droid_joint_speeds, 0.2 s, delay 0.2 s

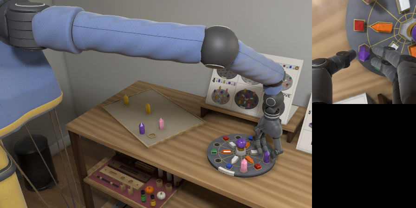R joints 81 62 -115 68 -58 7 32, 725 -742 62, -1 0 -100, 39 92 0, 33, tips 0 -28 177, 15 27 178, -15 27 178. Torso joints 902. Base. Camera -411 -1238 981, 62 62 -48, 68 -73 -7

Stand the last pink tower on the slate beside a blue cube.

[0.19, 0.12, 0.09, 0.27, -0.24, -0.11, 0.08, 0.76, 0.000, -0.007, -0.005, 0.000, 0.006, -0.005, 0.000, 0.010, 0.000, 0.000, 0.000, 0.000, 0.00]
